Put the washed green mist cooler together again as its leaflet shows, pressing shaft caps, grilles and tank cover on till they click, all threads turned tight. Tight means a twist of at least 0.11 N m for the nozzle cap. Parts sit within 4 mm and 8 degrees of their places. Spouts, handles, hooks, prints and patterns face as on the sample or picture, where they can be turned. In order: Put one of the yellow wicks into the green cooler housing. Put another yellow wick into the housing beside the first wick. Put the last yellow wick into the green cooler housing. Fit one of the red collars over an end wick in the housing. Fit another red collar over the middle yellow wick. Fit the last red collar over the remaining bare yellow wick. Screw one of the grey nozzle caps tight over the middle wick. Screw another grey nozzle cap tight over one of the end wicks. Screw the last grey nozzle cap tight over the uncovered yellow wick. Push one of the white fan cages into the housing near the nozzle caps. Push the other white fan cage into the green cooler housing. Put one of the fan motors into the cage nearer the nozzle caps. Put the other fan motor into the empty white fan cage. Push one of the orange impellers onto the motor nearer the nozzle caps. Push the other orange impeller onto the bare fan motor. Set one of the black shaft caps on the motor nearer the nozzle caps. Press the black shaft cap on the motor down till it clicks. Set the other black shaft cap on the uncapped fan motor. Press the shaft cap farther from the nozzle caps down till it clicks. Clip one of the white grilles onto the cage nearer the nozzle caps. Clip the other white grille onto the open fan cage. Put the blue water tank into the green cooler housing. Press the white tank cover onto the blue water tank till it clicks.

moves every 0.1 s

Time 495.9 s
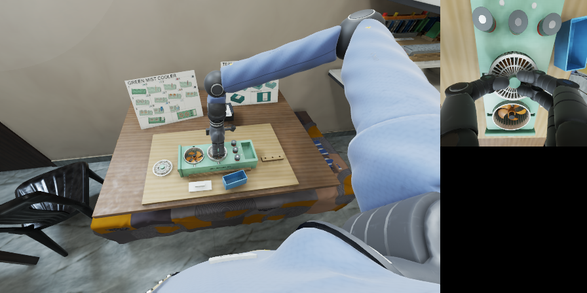C550 R495667384499600496513496401013t500481658i515515660m485517661e595541385 E482550

hold
Rt500503499i500498499m500494496
Rt500503500
R500500499
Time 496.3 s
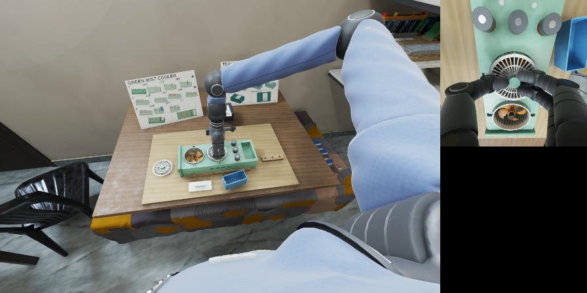C550 R495668384499600496513496401013t500480659i515515660m485517660e596541385 E482550

R500503499
R499506498
R499509499t500504499i500497499m500493497
R500512499m500493497e498505501
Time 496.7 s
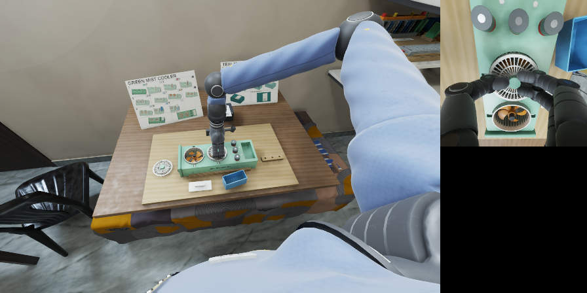C549 R495669385499600496513497401013t500481657i515515659m485518659e595542386 E482550

R500515498t500506498i500496499m500493499e498508501
R499517498e498512501
R500517498m500493499e498512501
hold
